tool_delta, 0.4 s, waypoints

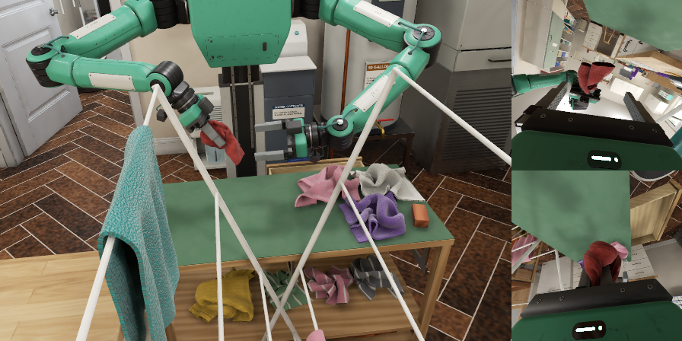R -111 497 965, 60 80 -7, 12 0 99, 11. L -9 502 957, -99 10 3, -1 19 -98, 110. Base. Camera 1531, -2 53 85, 100 4 0

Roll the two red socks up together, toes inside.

R494498492500500500495 L496501500502498512500 B500500500
